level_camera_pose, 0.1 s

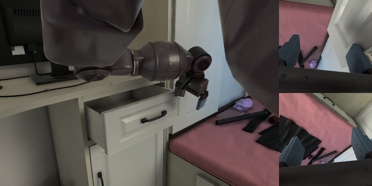R 423 87 485, 0 100 0, -100 0 8, 94. L 187 255 734, -3 93 38, -67 -30 68, 92. Camera 369, -1 30 96, 100 3 0
R606522371500600500400500508094 L547564434497593538433470568092

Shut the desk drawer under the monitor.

R606522372500600500400500508094 L536564446493591541433465566094
